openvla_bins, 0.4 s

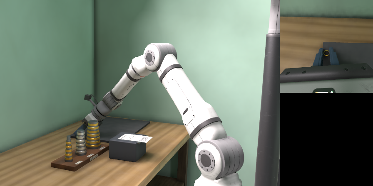R -278 177 1544, -72 64 27, 22 -16 96, 17. Base. Camera 465, 2 -99 -17

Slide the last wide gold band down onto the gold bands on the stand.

129 118 123 128 128 128 22 128 128 128
